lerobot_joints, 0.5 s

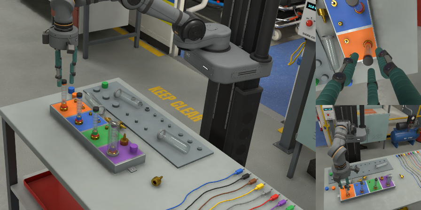R joints -12 18 54 48 -28 93 17, 700 -15 161, 0 0 -100, 78 63 0, 42. Torso joints 773. Base. Camera 1232 1496 990, -46 -74 -50, -87 48 9
{"j1.pos": -12.2, "j2.pos": 18.0, "j3.pos": 53.7, "j4.pos": 48.4, "j5.pos": -27.7, "j6.pos": 92.9, "j7.pos": 17.5, "grip.pos": 32, "t1.pos": 772.7, "forward.pos": 0.0, "left.pos": 0.0, "turn_left.pos": 0.0}

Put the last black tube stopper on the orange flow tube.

{"j1.pos": -11.9, "j2.pos": 17.7, "j3.pos": 53.8, "j4.pos": 48.1, "j5.pos": -27.5, "j6.pos": 93.7, "j7.pos": 17.0, "grip.pos": 22, "t1.pos": 772.8, "forward.pos": 0.0, "left.pos": 0.1, "turn_left.pos": 0.0}
